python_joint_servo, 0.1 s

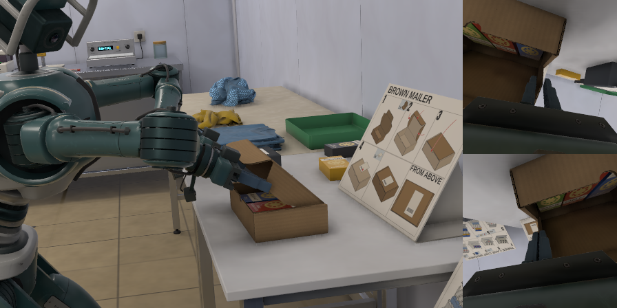R joints 95 46 -110 134 -162 82 105, 486 -149 919, 88 0 -47, 2 100 5, 2. L joints 93 29 -106 129 -155 93 110, 477 76 917, 87 2 -50, -5 100 -5, 16. Torso joints 306. Base. Camera 213 -1439 1302, 16 96 -23, 98 -17 -7
right.servo_j([1.663, 0.801, -1.925, 2.347, -2.822, 1.437, 1.835])
right.gripper.move(0.002)
left.servo_j([1.629, 0.504, -1.857, 2.251, -2.711, 1.628, 1.928])
left.gripper.move(0.016)
torso.move(0.306)
base.move(0.000, 0.000, 0.000)

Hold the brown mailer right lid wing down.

right.servo_j([1.666, 0.801, -1.922, 2.348, -2.816, 1.441, 1.835])
right.gripper.move(0.000)
left.servo_j([1.662, 0.604, -1.829, 2.289, -2.540, 1.536, 1.819])
torso.move(0.304)
